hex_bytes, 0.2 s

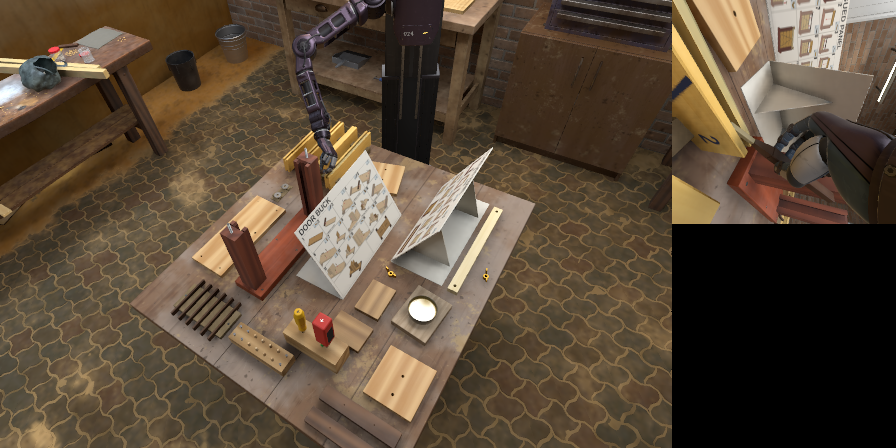R -134 1116 1202, -40 72 -57, 76 -8 -64, 8, tips 8 31 103, 21 49 104, 1 52 105, -8 34 48, -16 30 49. Base. Camera 1232, -6 77 64, 100 8 0

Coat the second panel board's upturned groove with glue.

75F81E89F800800800FFF800800800800800800800800800800800800800800800800800800
